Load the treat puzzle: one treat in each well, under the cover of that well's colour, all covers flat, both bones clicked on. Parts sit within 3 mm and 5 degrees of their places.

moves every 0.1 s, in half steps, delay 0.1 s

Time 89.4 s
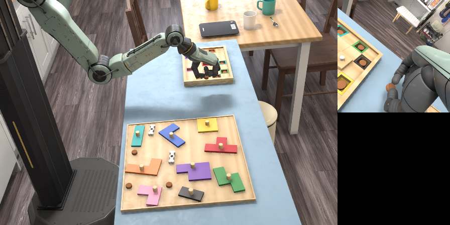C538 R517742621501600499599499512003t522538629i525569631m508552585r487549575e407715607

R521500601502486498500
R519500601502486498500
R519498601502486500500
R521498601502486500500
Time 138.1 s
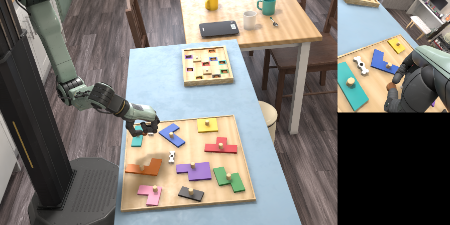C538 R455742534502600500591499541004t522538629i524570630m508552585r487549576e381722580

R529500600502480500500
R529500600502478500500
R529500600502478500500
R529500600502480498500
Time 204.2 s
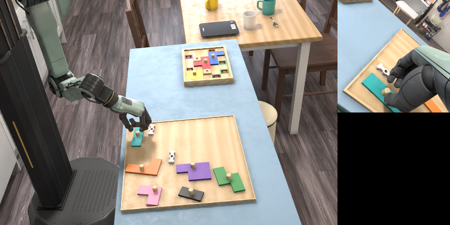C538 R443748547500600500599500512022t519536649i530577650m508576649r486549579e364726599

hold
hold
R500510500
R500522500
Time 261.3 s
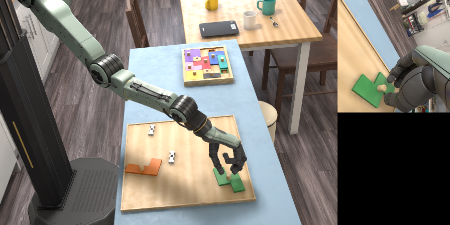C538 R525748484505591460599500512022t519536649i530576650m508577650r487549580e425685552

hold
hold
R504512500
R504524500500498502500
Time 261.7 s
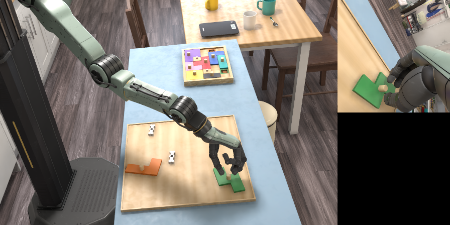C538 R525749484505591459599500512022t519536649i530576650m508577650r487549580e426685552

R502526500
R500522502
R500514502
hold
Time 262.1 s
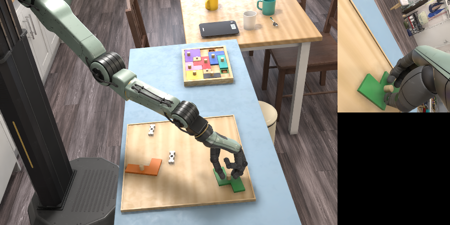C538 R525753484505591459599500513021t519536649i530575649m508577650r487549580e427683551

Ri501502501
hold
Rt500502500i501501501m500498500
Rt500505500i501497500m500495500
Ri500496500m500495500
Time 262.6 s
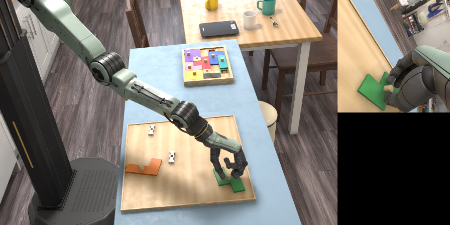C538 R526753484506591459599500513018t520538649i530574650m508575650r487549580e427683551

Rt500505500i500495500m500495500
Rt500499500i500495500m500495500
Ri500495500m500495500
Ri500494500m500495500
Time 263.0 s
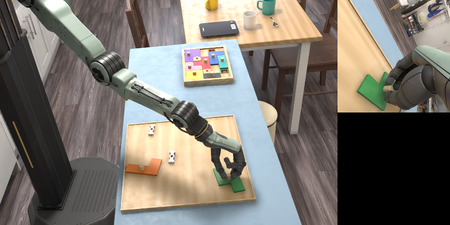C538 R526753484506591459599500513012t519538649i530570650m508568650r487549580e427683551

Rt500501500i500494500m500495500
Ri500493500m500495500
Rt500505499i500498499m500499499
Rt501510497i499497497m499499498r500500497
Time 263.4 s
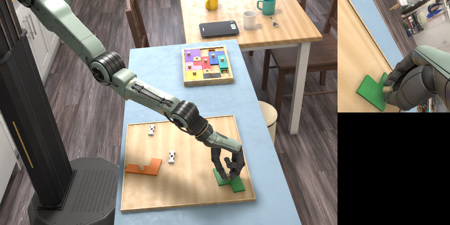C538 R526753484506591459599499513008t519538649i531566651m509563650r487549580e427683551

Rt501512497i499496497m499499498r500500496
R496506500t501510497
R498490500i499494499m500498500r500500497
R498468502i499493498r500500497
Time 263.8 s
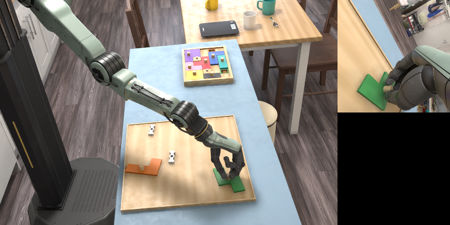C538 R525752484505591460599500513005t519541648i531568651m508563649r487549575e426683552

R499446514t501506499r500500497
R501434530r500501497
R503442554500502500500r500501497
R505458580t502508498i498493498r500501497
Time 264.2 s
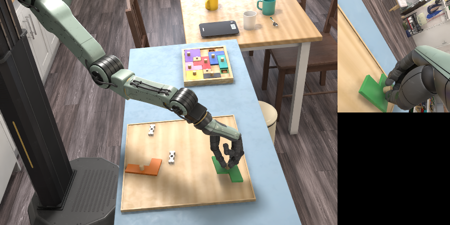C538 R525739491505591459599500513004t519541649i531567650m508562649r487550571e424690557

R506476596500504502500r500501497
R507486604t502509498i498492498m500498500
R507494608500504500500r500501498
R508498610r500501499
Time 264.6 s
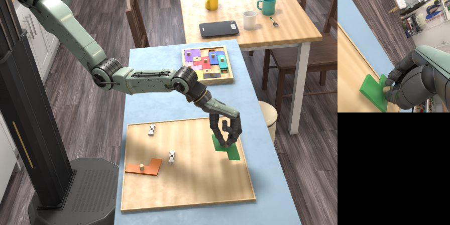C538 R527736516505591459600499510002t519543648i531566651m508562650r487551568e421700570

R508502612500502502500t502509498i499492497m500498499
R508502610500504502500
R505500608
R505500608502502500500i498494498m500496498
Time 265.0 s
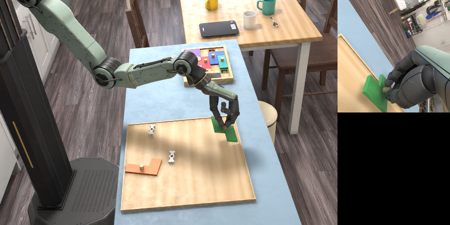C538 R528736538503591459600500508001t519543649i531565650m508562650r487551568e419706582

R505500608502504500500
R505500608
R507500608500502502500
R507502608500504502500
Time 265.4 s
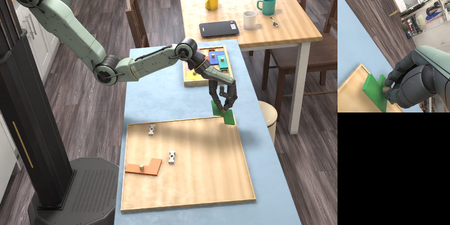C538 R529736562502591459600500505001t519543649i531565651m508562650r487551568e417709593

R505500608
R505498608500502500500
R505500606500502500500
R507500608502502500500
